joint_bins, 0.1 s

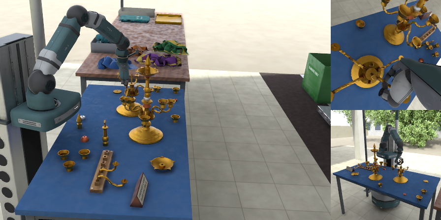R joints -74 35 91 55 135, 206 542 184, -29 51 -81, 37 -72 -58, 0, tips 18 36 106, 19 53 108, 7 45 63. Torso joints 582. Base. Camera 1007 -1254 931, -26 87 -42, 95 31 4

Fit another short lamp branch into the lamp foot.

128 129 128 127 128 0 128 128 128 128 128 128 128 128 128 128 128 128 128
